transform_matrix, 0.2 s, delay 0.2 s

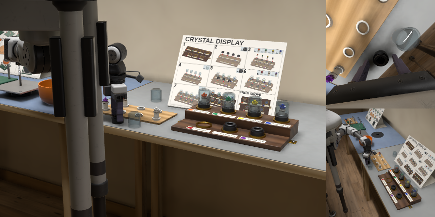R 484 -187 828, 1 0 -100, -94 -33 -1, 64. Base. Camera -1148 -323 1355, 96 -2 -29, -2 -100 0
matrix: 0.332 -0.943 0.009 0.484 -0.943 -0.332 -0.001 -0.187 0.004 -0.008 -1.000 0.828; gripper: 0.064
base: 0.000 0.000 0.000

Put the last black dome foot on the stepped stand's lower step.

matrix: 0.332 -0.943 0.010 0.484 -0.943 -0.332 -0.002 -0.187 0.005 -0.009 -1.000 0.824; gripper: 0.039
